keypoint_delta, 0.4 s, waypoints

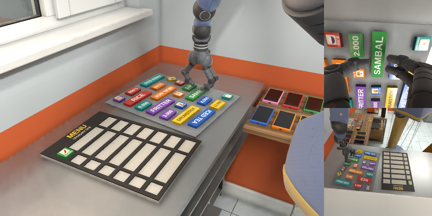R 163 613 1288, 0 100 0, 80 0 -60, 38, tips 0 -31 158, 15 30 160, -15 30 160. Base. Camera 661, 0 49 87, 100 0 0

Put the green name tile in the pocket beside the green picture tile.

R502529500495499503502499498t500500501i500500500m500500500 B500500500
